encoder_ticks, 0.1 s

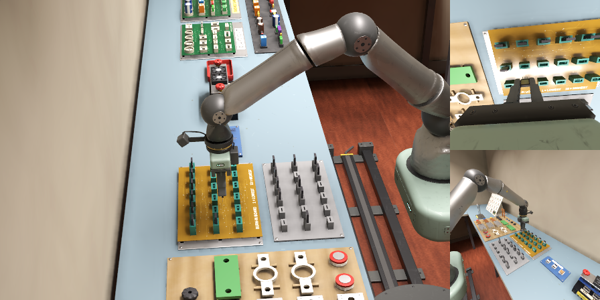R joints -18 40 -10 82 7 59 7, 623 123 905, -1 -1 -100, 1 -100 1, 19. Torso joints 463. Base. Camera 632 1659 1984, -1 -85 -53, -100 4 -4
1842,2499,1940,2980,2125,2724,2126,19,463,0,0,2048

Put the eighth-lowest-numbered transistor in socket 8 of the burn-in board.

1850,2529,1943,2942,2128,2728,2123,0,463,0,0,2048
